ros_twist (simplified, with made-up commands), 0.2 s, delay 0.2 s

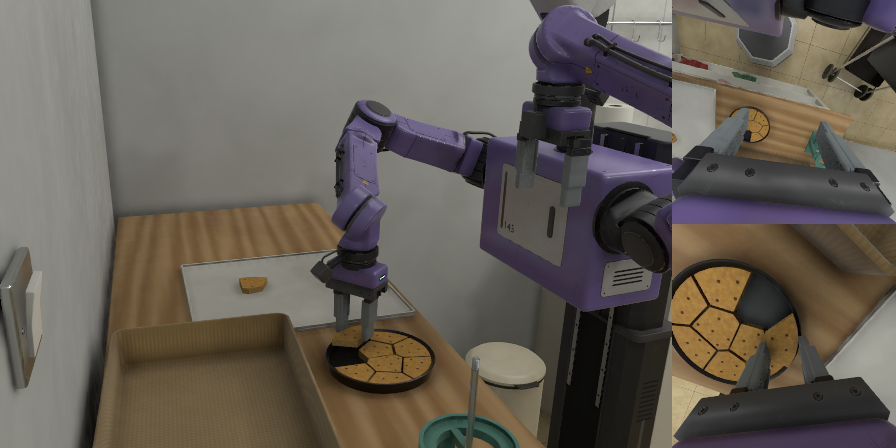R 487 19 41, 1 -2 -100, 62 -79 2, 41. L 260 200 318, 0 0 -100, 0 100 0, 94. Base. Camera 866 954 566, -33 -89 -32, -94 34 1

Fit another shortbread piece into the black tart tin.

right_twist: {linear: {x: 0.000, y: 0.000, z: -0.010}, angular: {x: 0.00, y: 0.00, z: 0.00}}
right_gripper: {position: 0.039}
left_twist: {linear: {x: 0.000, y: 0.000, z: 0.000}, angular: {x: 0.00, y: 0.00, z: 0.00}}
left_gripper: {position: 0.094}
cmd_vel: {linear: {x: 0.000, y: 0.000}, angular: {z: 0.00}}
